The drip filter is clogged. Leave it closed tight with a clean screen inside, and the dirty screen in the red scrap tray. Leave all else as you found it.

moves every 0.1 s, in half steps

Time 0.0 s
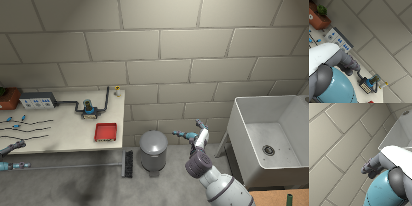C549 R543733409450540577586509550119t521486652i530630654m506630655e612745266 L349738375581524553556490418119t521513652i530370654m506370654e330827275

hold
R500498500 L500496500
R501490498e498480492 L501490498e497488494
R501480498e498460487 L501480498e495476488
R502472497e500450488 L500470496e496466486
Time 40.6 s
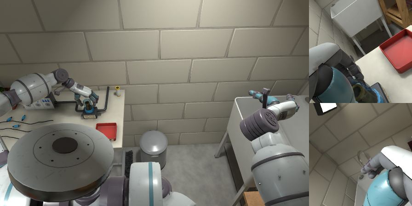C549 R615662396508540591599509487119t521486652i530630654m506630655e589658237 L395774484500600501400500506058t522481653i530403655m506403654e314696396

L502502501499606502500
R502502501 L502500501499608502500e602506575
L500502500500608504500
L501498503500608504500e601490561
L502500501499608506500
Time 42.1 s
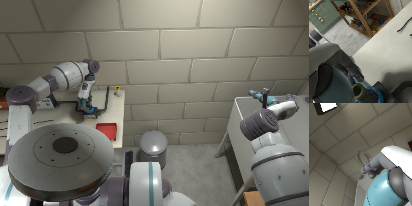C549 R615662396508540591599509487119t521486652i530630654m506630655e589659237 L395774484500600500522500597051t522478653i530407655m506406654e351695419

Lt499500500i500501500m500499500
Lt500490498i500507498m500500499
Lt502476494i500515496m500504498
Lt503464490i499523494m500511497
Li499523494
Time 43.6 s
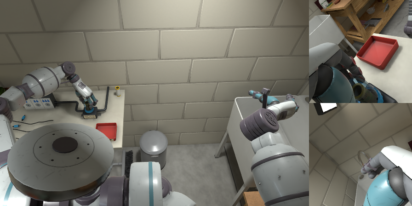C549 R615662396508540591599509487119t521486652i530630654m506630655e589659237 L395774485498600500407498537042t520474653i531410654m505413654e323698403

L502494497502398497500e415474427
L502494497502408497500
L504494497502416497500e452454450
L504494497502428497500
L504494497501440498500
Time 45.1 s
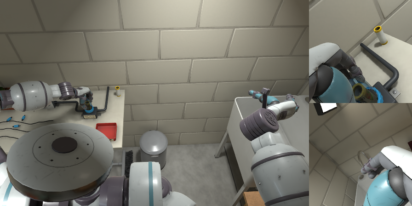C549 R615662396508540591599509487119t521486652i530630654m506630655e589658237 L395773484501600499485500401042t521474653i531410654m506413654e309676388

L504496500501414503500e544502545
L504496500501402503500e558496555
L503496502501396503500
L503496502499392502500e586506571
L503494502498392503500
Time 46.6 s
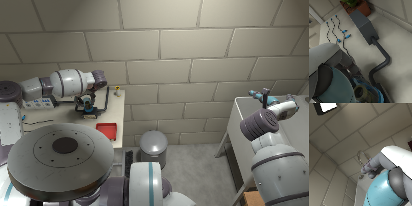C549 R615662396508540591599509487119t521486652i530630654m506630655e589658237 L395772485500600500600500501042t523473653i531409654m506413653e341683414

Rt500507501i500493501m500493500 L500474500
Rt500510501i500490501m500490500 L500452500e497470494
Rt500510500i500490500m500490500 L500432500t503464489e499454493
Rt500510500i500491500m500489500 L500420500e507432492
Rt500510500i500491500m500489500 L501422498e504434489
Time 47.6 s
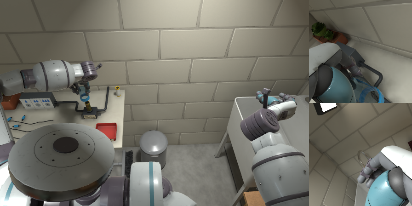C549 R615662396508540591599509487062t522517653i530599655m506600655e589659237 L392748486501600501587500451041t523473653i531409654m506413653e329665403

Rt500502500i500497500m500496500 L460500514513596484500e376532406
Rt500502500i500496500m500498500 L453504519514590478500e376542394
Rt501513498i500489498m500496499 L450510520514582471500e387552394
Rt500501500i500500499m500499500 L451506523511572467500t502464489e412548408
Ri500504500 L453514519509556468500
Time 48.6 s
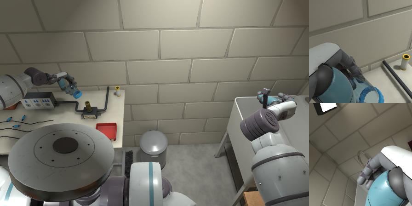C549 R615662396508540591599509487056t521520653i530596654m506596654e589659237 L373752495542591493491497400041t522473653i531409654m506413653e295686372

L445520529499530470500
L447520530496530470500
L449520529497526473500e527558538
L453518527496522475500e533548539
L471510516498514483500e525530530
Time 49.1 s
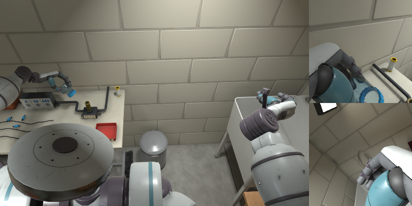C549 R615662396508540591599509487056t521520653i530596654m506596654e589658237 L359756502559577478466499406041t522473653i531409654m506413653e299702379

hold
hold
L501498498
hold
hold
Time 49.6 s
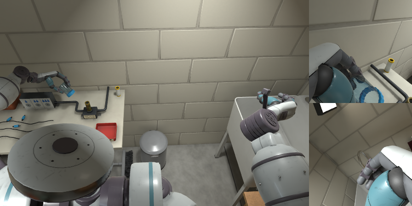C549 R615662396508540591599509487056t521520653i530596654m506596654e589658237 L358756503561575476464500407041t522473653i531409654m506413653e301704381

hold
R499500502 L501502503
hold
hold
hold
hold
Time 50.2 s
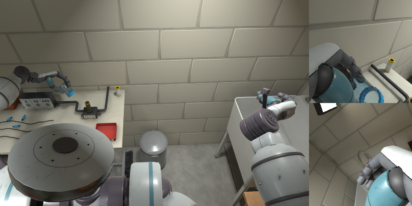C549 R615662396508540591599509487056t521520653i530596654m506596654e589658237 L358757503561576476464500407041t522473653i531409654m506413653e301704381

R498502503501500503500
R494504510502498505500
R489508517504494509500
R483512523505492512500e510504510 L500500500
R477514529507492516500e512502516
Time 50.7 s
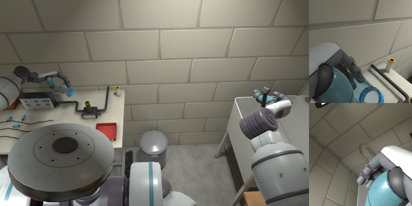C549 R612664400502538593598517491056t521520653i530596654m506596654e591659239 L358757503561576476464500407041t522473653i531409654m506413653e301704381

R469514535510490519500e518504521
R462518540511488525500e520508525
R456518546511486529500e523510529 L500498500
R451522551511486534500e526512535
R445520554513484539500e530512537
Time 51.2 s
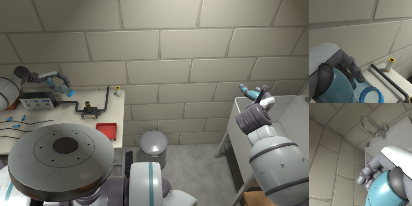C549 R600668412483526595591542505056t521520653i530596654m506596654e597661247 L358757503561576476464500407041t522473653i531409654m506413653e301704381

R438520555512484544500e531514540
R432520556513484546500e532516545
R425520557513482551500e532518550
R420514558513482555500e533520552
R416512556512482561500e534522558
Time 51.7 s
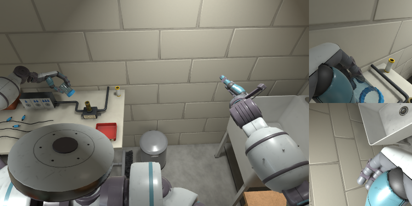C549 R579672427463501593560576523056t521520653i530596654m506596654e605666259 L358757503561576476464500407041t522473653i531409654m506413653e301704381

R412508556509482567500e534524562
R411502553507484570500e532524566
R411502553503484573500e533526569
R410498551501484576500e530528574
R411496549499484580500
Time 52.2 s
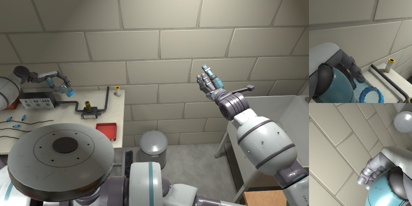C549 R555671441460470587496595531056t521520653i530596654m506596654e614672277 L358757503561576476464500407041t522473653i531409654m506413653e301704381

R413494545496484582500
R416488545492484585500
R418490544488484587500
R423492544483484589500
R427492544478486589500
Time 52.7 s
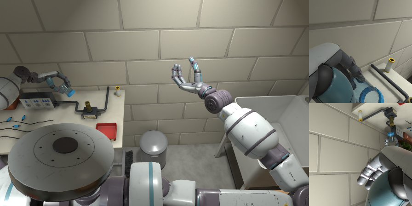C549 R535668453481456587426565517056t521520653i530596654m506596654e620682299 L358757503561576476464500407041t522473653i531409654m506413653e301704381

R431492546476486589500
R434498545473486590500
R437502547470486591500
R439506548467486589500
R439512548465486588500
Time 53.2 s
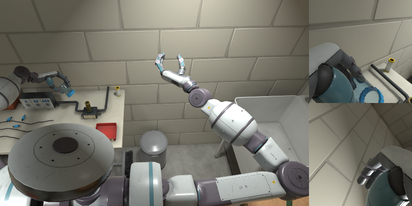C549 R520669466501475597401490498056t521520653i530596654m506596654e620694324 L358757503561576476464500407041t522473653i531409654m506413653e301704381

R441520549461488586500
R443526549460488585500e478544593 Lt502464489i498526493m501509497
R442532548459490582500e476542589
R441540545456492579500e469544588
R440552542456492576500e464546585
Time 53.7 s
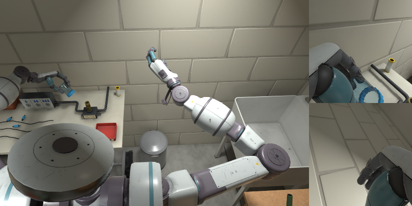C549 R505680479496515599435424509056t521520653i530596654m506596654e614706348 L358757503561576476464500407041t522473653i529409654m506413653e301704381

R437556538455494573500e465546579
R435560535454496571500e462544577
R433562529454498566500e456542574
R432566524452498562500e455542569
R430570518452500558500e454540566
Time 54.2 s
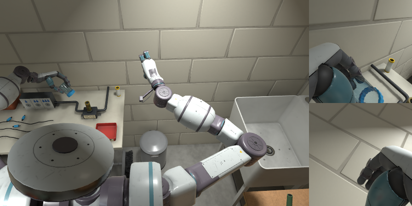C549 R486698486473547584489412545056t521520653i530596654m506596654e603717368 L358757503561576476464500407041t522473653i529409654m506413653e301704381

R428572510455502553500e451538564
R428570506455504548500e451534560
R429568500455504544500e449532554
R430568493455506539500e449530551
R433566488458508534500e450528548
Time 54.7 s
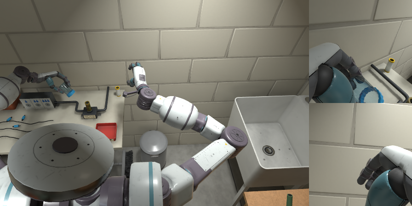C549 R466717485453562563524440576056t521520653i530596654m506596654e590726384 L358757503561576476464500407041t522473653i529409654m506413653e301704381

R437562486461508529500e452526544
R439560482461506524500e454524541
R443556480463506521500e455520537
R449550476468508517500e457516531
R453546474470506513500e461514529
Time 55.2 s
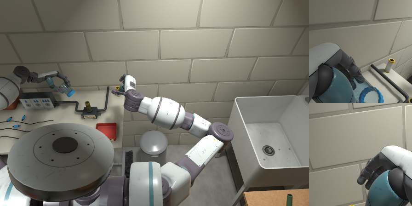C549 R451732479443568545539474588056t521520653i530596654m506596654e578733394 L358757503561576476464500407041t522473653i529409654m506413653e301704381

R457544474472506510500e465514526
R463538477475506509500e467512523
R469528478480504507500e471508518
R473528478482504504500e477508517
R478522481485504503500e479508513
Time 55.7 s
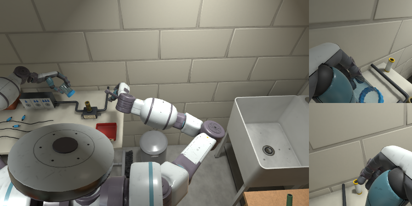C549 R442742472440572534544495590056t521520653i530596654m506596654e570736399 L358757503561576476464500407041t521473653i529409654m506413653e301704381

R483514486489502503500e483504511
R488512489492502502500e489502508
R492510493
R497500498497500501500
hold
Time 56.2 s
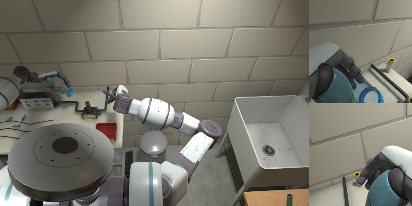C549 R439744470439573531545500589056t521520653i530596654m506596654e568737401 L358757503561576476464500407041t521473653i529409654m506413653e301704381

R500500500
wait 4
R501498498
hold
hold
hold
R485508503
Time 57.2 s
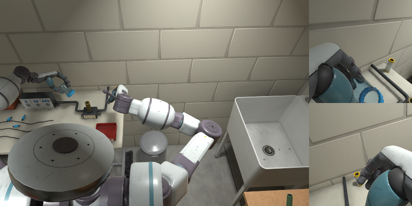C549 R439744470439573531545500589056t521520653i530596654m506596654e568737401 L358757503561576476464500407041t521473653i529409654m506413653e301704381

R468514508
R449524513
R437528518e443518528
R432532519e438518530
R432530519e437518527
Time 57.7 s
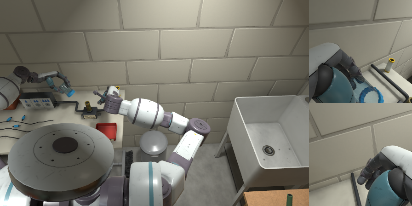C549 R424751474439573530545500589056t521520653i530596654m506596654e556741407 L358757503561576476464500407041t521473653i529409654m506413653e301704381

R432532519e437520522
R435530519e436518520
R441528515e446516516
R452522512e454512513
R465516510
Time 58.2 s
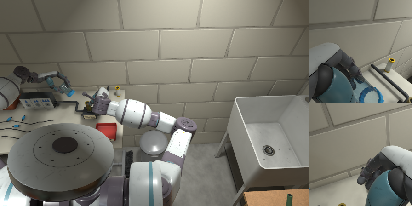C549 R409758478439573530545500589056t521520653i530596654m506596654e540745412 L358757503561576476464500407041t521473653i529409654m506413653e301704381

R474512506
R486506504
hold
hold
hold
R491516504t500502500i500499500m500498500
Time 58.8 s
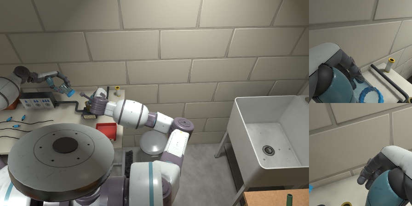C549 R406759479439573531545500589056t521520653i530596654m506596654e537747413 L358757503561576476464500407041t521473653i529409654m506413653e301704381

R480532507t500506500i500495500m500495500
R473542508m500495500e478516499
R475538509t500505500i500495500m500495500e479512500
R475538509t500504500i500496500m500496500e478514499
R476538507t500507499i500495500e477516496
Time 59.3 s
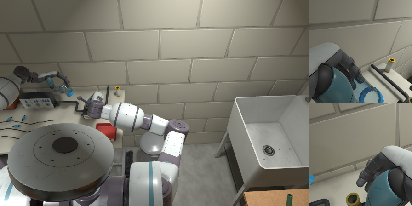C549 R399769481439573530545500589041t522527653i530589654m506588654e531750412 L358757503561576476464500407041t521473653i529409654m506413653e301704381

R480532507t499500500i500499500e480514498
R481526505t500503500i500498500m500498500
R486522504t500498500i500501500m499500500
R492514502t500499500m500501500
R497508501m500501500
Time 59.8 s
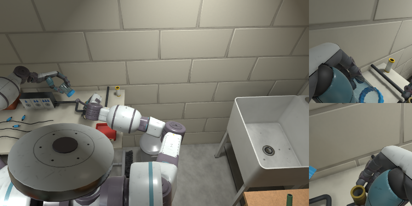C549 R396775482439573531545500589039t521528653i530588654m506588654e527754412 L358757503561576476464500407041t521473653i529409654m506413653e301704381

hold
Ri500499500
hold
Rt500501500m500498500
Rt500505500i500496500m500495500
Ri500496500m500495500
Rt500504500i500496500m500495500
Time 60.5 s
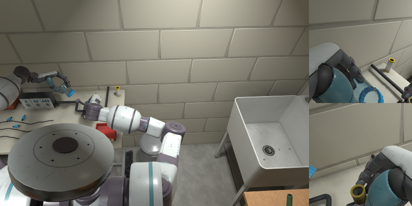C549 R396775482439573531545500589031t521532653i530584654m506584654e527754412 L358757503561576476464500407041t521473653i529409654m506413653e301704381

Rt500504500i500496500m500495500
Ri500496500m500495500
Rt500503500i500501500m500495500
Rt500504500i500502500m500495500
Rt500500499i500499500m500499500
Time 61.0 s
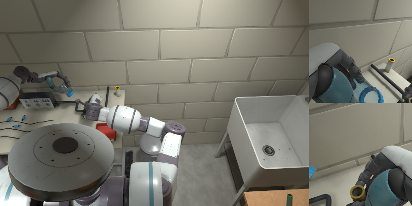C549 R396775482439573531545500589023t522536653i530583655m506577655e527754412 L358757503561576476464500407041t521473653i529409654m506413653e301704381

Rt500505499i500494499m500498499
Rt501512497i500490498m500496498
Rt501516496i500489497m500494497
R500498500t501511497i500493498m500496498
R500488500t501512497i500492498m500495498
R500476500
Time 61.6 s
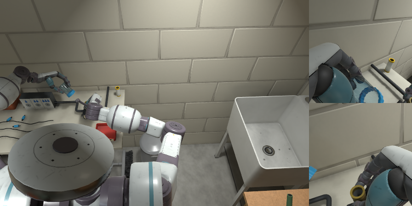C549 R396774482439573531545500589020t521537653i530580654m505577654e527754412 L358757503561576476464500407041t521473653i529409654m506413653e301704381

R500462500t501513497e499480511
R502452497t502515496i500490497m501495498e502474513
R515450481t502517495i499489497m501494498
R530464462t502517495
R550484443500502500500e549502486
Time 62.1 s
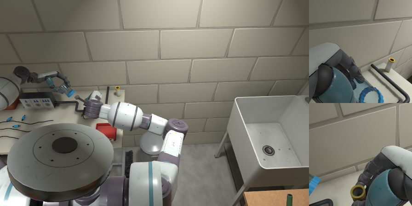C549 R400763477439573531545500589020t522538653i529580654m506577654e530750413 L358757503561575476464500407041t521473653i529409654m506413653e301704381

R562500429i500488497e561508477
R567508421498502499500e566514468
R565508420498502499500e566514463
R565508420500502500500e566512463
R566514422e565514461
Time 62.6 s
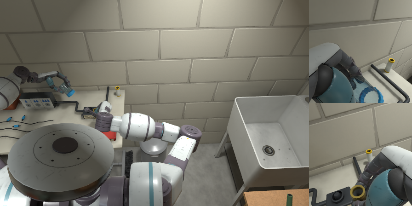C549 R417765457439573533547500588019t521538653i530579655m506577654e547753405 L358757503561576476464500407041t521473653i529409654m506413653e301704381

R558526432498502499500e559516460
R547538444e548516458
R528544465e532516467
R510540485t502514496i499490497m500495498e515516481
R501524498t501511497i500492497m500496498e504508493
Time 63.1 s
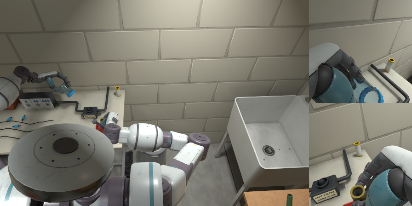C549 R426774447440573533548500588020t522538653i530580655m506576654e558757396 L358757503561576476464500407041t521473653i529409654m506413653e301704381

hold
Ri500492498
hold
R500502500
R500516500
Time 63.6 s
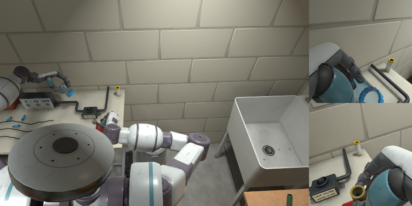C549 R426774447440573533548500588020t521537653i530580655m506577654e558757396 L358757503561576476464500407041t521473653i529409654m506413653e301704381

R500532500
R500540500
R500538500e502512488
R500534500e503508490
R502528501e502508492
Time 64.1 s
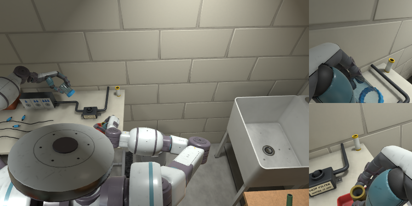C549 R426784447440573533548500588020t521537653i530580655m506577654e558761393 L358757503561576476464500407041t521473653i529409654m506413653e301704381

R501522498e502508492
R500516500
R500506500
hold
Rt501513497i499491498
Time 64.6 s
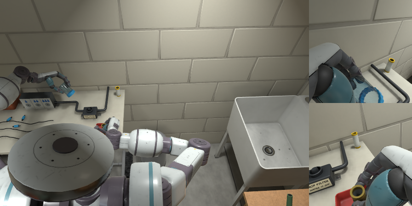C549 R426787447440573533548500588020t522537653i530580655m506577654e559762391 L358757503561576476464500407041t521473653i529409654m506413653e301704381

Rt501512497
Rt501509498i500494498m500497499
Rt500503499i500498499m500499500
Rt500499500i501500500m500501500
Ri500501500
Rt500499500m500501500
Ri500501500m500501500
Rt500497500i500503500m500503500
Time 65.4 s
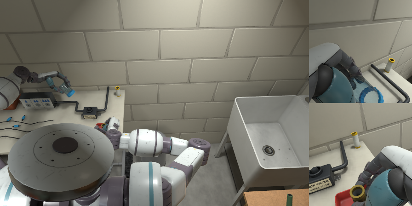C549 R426787447440573532548500588024t522535653i530582655m506578654e559762391 L358757503561576476464500407041t521473653i529409654m506413653e301704381

Rt500493500i500506500m500508500
Rt500490500i500509500m500511500
Rt500489500i500510500m500512500
Rt500493500
Rm500505500
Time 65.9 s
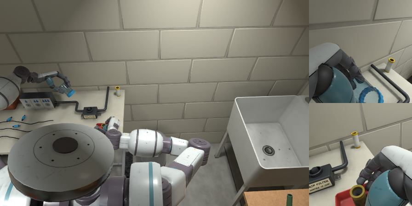C549 R426787447440573533548500588050t521523653i530594655m505593654e559762391 L358757503561576476464500407041t521473653i529409654m506413653e301704381

hold
hold
R500498500
R503486499
R505470498
R509452496e505480512
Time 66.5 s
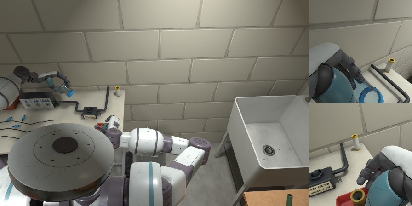C549 R426782446440573533548500588052t521522653i530595655m505595654e559761392 L358757503561576476464500407041t521473653i529409654m506413653e301704381

R511440492e506472517
R514432496e506468517
R515434506500502500500e505470519
R517452539502508501500e500476516
R519472572502514501500e496482516
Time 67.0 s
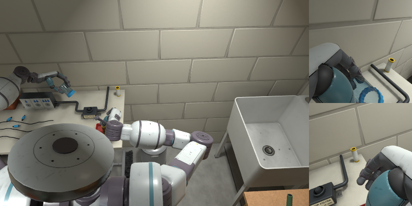C549 R431768451441573535551500586052t521522653i530595655m505595654e560754396 L358757503561576476464500407041t521473653i529409654m506413653e301704381

R518488595503516504500e492488514
R519496602503518504500e488492514
R520500600503518504500e483496514
R520496600505518503500e480494516
R518500599505518503500e476496519 Lt502465489m501510496
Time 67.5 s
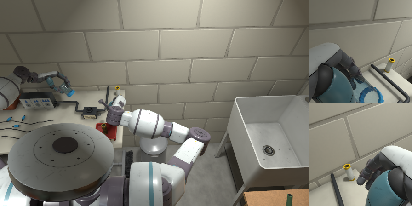C549 R436766478445570546564500577052t521522653i530595655m505595654e557751400 L358757503561576476464500407041t521473653i529409654m506413653e301704381

R519498602505518503500e473494519
R519500602503518504500e469494519
R517500601503518504500e465496522
R519500602505520503500e462496523
R517502601505518503500e460496523
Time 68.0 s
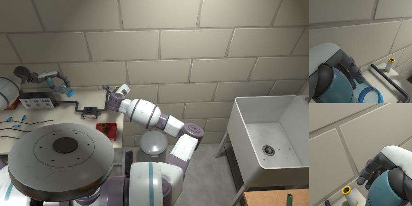C549 R441766505452567556576500565052t521522653i530595655m505595654e549750406 L358757503561576476464500407041t521473653i529409654m506413653e301704381

R517510594505516503500e462496520
R515526577503516502500e463504514
R510532549e474510506
R503532523502504501500e487512499
R502522505
